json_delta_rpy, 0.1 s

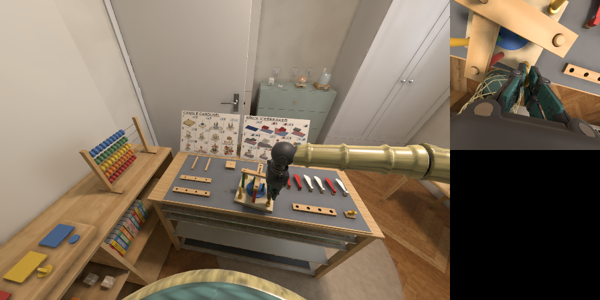R 592 -60 131, 0 0 -100, 12 -99 0, 8. Base. Camera 133 24 700, 76 22 -61, 28 -96 0

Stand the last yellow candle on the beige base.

{"arm": {"position": {"x": 0.1, "y": -0.2, "z": -4.9}}}
